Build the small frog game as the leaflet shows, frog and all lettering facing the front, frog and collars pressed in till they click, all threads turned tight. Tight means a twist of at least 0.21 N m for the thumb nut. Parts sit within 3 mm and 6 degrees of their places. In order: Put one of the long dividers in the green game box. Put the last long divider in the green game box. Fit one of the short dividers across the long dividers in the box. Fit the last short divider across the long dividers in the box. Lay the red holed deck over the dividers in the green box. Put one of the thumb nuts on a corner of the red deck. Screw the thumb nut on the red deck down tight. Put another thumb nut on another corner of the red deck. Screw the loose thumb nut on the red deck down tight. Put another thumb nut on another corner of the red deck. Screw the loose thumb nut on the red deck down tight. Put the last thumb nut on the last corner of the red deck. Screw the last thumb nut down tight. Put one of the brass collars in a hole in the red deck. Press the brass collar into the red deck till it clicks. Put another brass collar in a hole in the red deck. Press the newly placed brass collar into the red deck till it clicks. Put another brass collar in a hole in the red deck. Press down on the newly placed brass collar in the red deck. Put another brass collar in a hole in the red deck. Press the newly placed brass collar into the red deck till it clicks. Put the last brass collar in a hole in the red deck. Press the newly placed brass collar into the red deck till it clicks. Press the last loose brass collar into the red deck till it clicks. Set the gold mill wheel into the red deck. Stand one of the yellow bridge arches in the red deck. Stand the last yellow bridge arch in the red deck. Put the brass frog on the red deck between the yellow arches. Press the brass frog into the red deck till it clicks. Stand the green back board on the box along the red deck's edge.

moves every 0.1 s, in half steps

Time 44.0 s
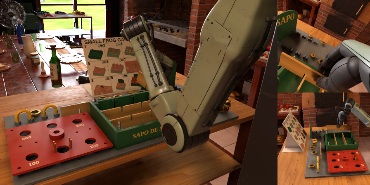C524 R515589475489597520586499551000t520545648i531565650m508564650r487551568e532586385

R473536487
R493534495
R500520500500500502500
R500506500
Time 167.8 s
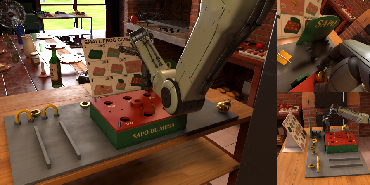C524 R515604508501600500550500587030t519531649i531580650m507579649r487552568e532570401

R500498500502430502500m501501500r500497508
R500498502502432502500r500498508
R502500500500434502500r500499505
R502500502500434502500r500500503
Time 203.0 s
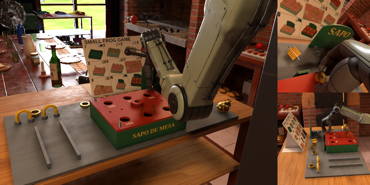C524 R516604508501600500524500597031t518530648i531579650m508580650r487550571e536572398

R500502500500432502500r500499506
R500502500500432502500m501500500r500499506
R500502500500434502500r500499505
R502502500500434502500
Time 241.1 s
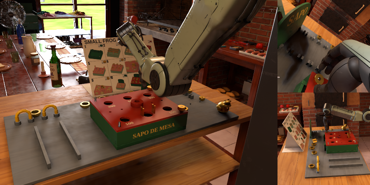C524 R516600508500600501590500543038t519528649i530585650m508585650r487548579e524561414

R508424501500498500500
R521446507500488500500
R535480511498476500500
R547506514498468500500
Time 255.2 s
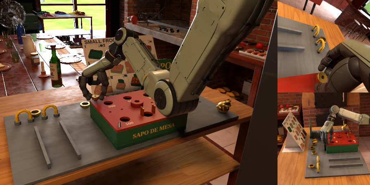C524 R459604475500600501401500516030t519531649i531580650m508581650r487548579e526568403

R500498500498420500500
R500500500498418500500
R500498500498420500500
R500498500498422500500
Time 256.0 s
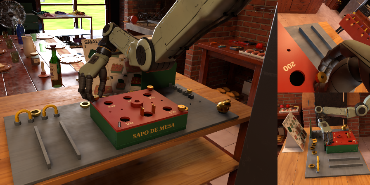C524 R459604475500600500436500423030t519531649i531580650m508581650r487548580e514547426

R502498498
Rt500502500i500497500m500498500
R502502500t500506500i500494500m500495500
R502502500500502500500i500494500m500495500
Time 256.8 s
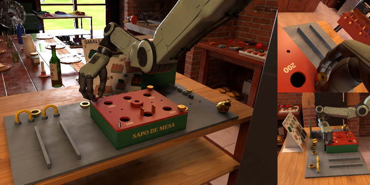C524 R459604475500600500434500425021t519534649i531574651m508576650r487548580e514548425

R502500500500536500500t502515496i499494498m500494498r500500496
R502500500500562500500i499494498
R500500498502574500500i498493498m499494498r500500497
R500500498502582500500m499493497r500500497
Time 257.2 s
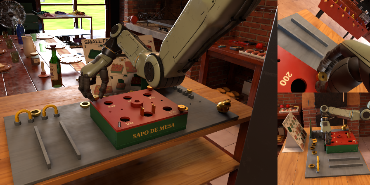C524 R459604475500600500410501457019t519537649i531574650m508575650r487548575e521559416

R500500500500584500500r500500497
R500500500500582500500r500501497
R500500500502578500500r500501497
R500500500502574502500
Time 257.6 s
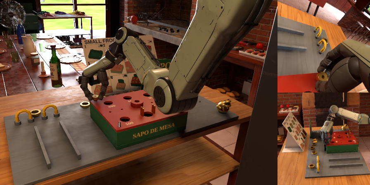C524 R459604475501600500402501519019t520536649i531574650m508575650r487549571e527569400

R502500500502572500500m500494498r500501497
R500500500502570500500
R500500502502568500500
R502500500500568500500t500513497r500502499
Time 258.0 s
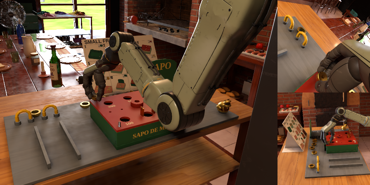C524 R459604475500600500426500567019t520536649i531574650m508575650r487550568e528574389

R502500500500566500500
R500500502500566498500
R502500500500566498500
R502500500502566498500
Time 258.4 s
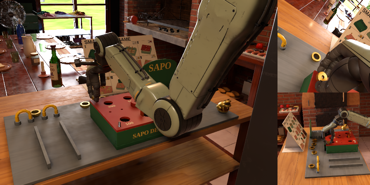C524 R459604475500600500468500595019t520537649i531574650m508575650r487552568e525575385

R502500502500568498500
R502500502500570500500
R502500500500574500500
R502500500500578498500
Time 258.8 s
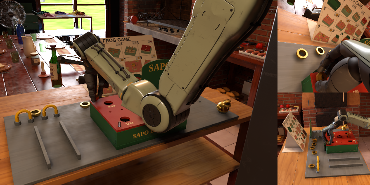C524 R459604475499600500523500597019t520536649i531574650m508575650r487552568e517572388

R502500500500580498500
R502500500500580498500
R502498500498570498500
R504498501498540500500
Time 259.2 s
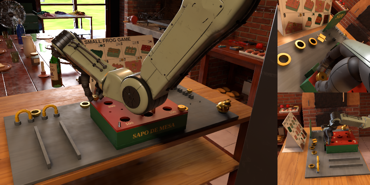C524 R459604475500600501573500568019t519536649i531574650m508575650r487552568e504563396

hold
hold
hold
Rt500509498i500496499m500497499
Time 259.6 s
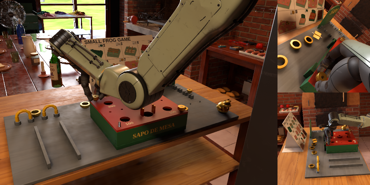C524 R459604475500600500577500564019t520536649i531574650m508574650r487552568e503562397

R502500500500490500500t500502500i500499500m500499500
R502500500500460500500t500499500i500501500m500501500
R502500500500430500500
R502500500500420500500t499500500i500501500m500501500
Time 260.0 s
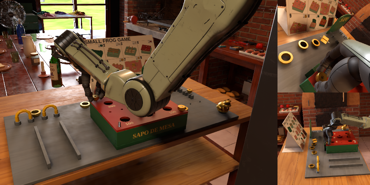C524 R459604475501600500556500583023t520533650i531575650m508575650r487552568e509567392

R500500500500420502500t499500500i500501500m500502500
R500500500502420502500t499497500i499504500m500504500
R500498500502422502500t500496499i499506499m500505500r500498504
R500498500502426502500t500497499i500504500r500499506
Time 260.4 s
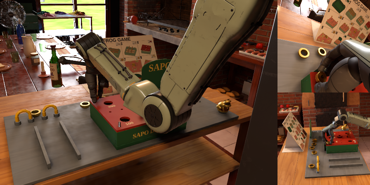C524 R459604475501600499500501600029t519531649i530579650m508579650r487551569e520573386

R500498500502428502500t500500499r500499506
R500498500502430502500r500499506
R500498500500430502500r500498505
R498498500500432502500t500501500r500498505
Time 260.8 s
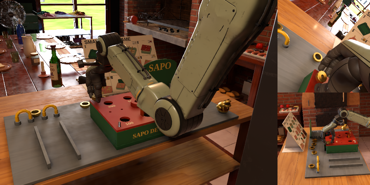C524 R460605475501600499449501586031t519531648i531581650m508581650r487549577e527575386

R498496500502432502500
R500496500502430502500
R500496502500430502500
R500498502500430502500
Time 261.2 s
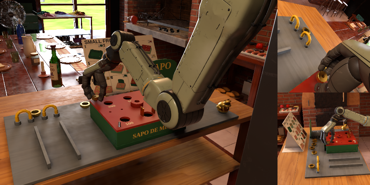C524 R459604475501600500413501549031t519531648i531581650m508581650r487548580e528573393

R500498502500426502500
R498498502500422502500
R498496502500422502500
R500496502498420502500
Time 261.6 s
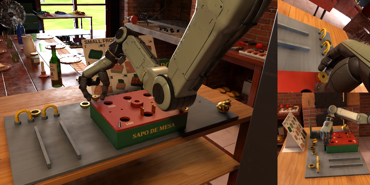C524 R459605475501600501400501494031t519531648i531581650m508581650r487548580e525566406

R500496502498418502500
R498496502500418502500
R498498502500420502500
R498498500500428500500
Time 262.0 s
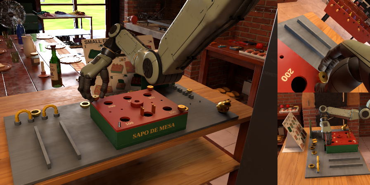C524 R460605475500600500422500437031t519531648i531581650m508581650r487548580e517553421

R498496500500456500500
R498496500
hold
hold
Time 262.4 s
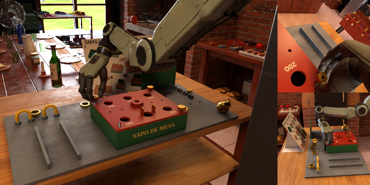C524 R459604475500600500436500423030t519531648i531581650m508581650r487548580e514548425

R500500500500502500500t500501500i500497499m500498500
R498502502500504500500t500504500i500493499m500495500
R498502502500504500500t500504500i500494500m500495500
R500500500500504500500t500504500i500496500m500495500
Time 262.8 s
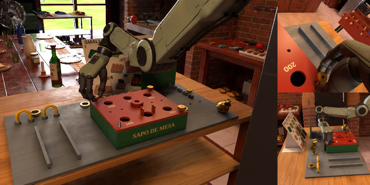C524 R459604475500600500434500424023t519534649i531576650m508577650r487548580e514548425

R502500500500504500500t500499500i500501500m500495500
R502500500500510500500t500499500i500499500m500499500
R500500500500534500500t501505499i499496499m500498498r500500499
R500500500500562500500t501510498i499494499m500496498r500500497
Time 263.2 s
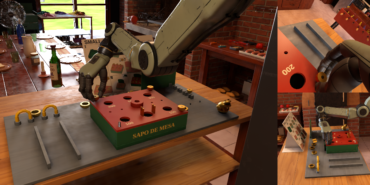C524 R459604475501600500425500434022t519534649i531575650m508575650r487548580e516551423

R502500500502574500500t501512497i499494498m500494497r500500496
R502500500502580502500t501512497i499493498r500500496
R502500500500584502500r500500496
R500500500500582500500r500500497
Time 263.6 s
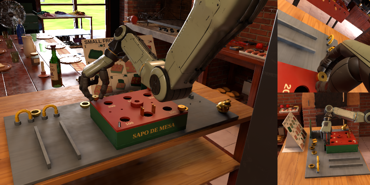C524 R459604475500600500402500480019t519536648i531574650m508575650r487548575e525565408

R500500500502578500500r500500497
R500500500502576500500t502511497r500501497
R500500500502574500500
R500500500502570500500r500501497
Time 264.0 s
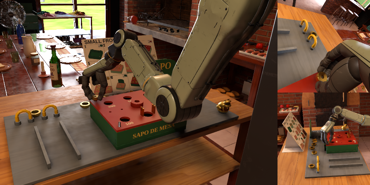C524 R459604475500600500411500546019t519536648i531574650m508575649r487549571e528572394

R500500500502568500500
R500500500502566500500
R500500500500566500500r500502499
R500500500500566500500
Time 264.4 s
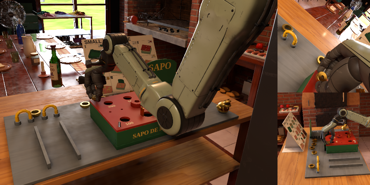C524 R459604475500600500446500584019t519536648i531574650m508574649r487550568e527575387

R500500500500566498500
R500500500500566498500
R500500500500568498500
R500498500500570498500
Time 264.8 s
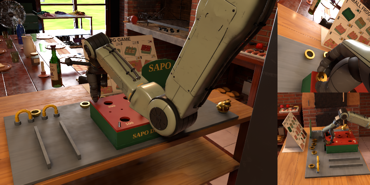C524 R459604475500600500494500600019t519536648i531574650m508574649r487551568e522574386

R500500500500572500500
R500500502500574500500
R500498502500578498500
R500498500500580498500
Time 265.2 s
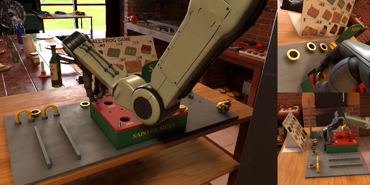C524 R459604475499600500543500590019t519536648i531574650m508574649r487551568e511568391

R500498500500572498500m500496499r499500499
R502498502498542498500
R502498502498514500500
hold
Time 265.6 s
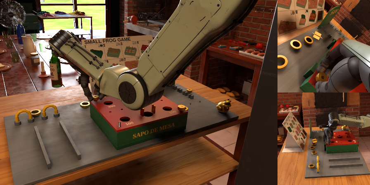C524 R459604475500600501576499564019t519535648i531573650m508574650r486551567e503562396

hold
R502500500498498500500t502508498i499496499m500497499
R502500500500490500500t500503500i500499500m500499500
R502500500500462500500t499500500i500501500m500501500
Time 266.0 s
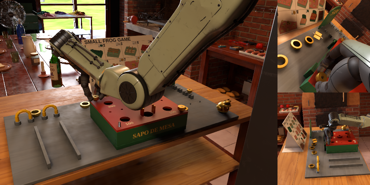C524 R459604475500600500574499567020t519535648i531574650m508574650r486551567e504563396

R500500500500432500500t499500500
R502500500500420500500t500499500i500501500m500501500
R502500500500422500500i500501500m500502500
R500500500500424502500t500497500i500503500m500504500
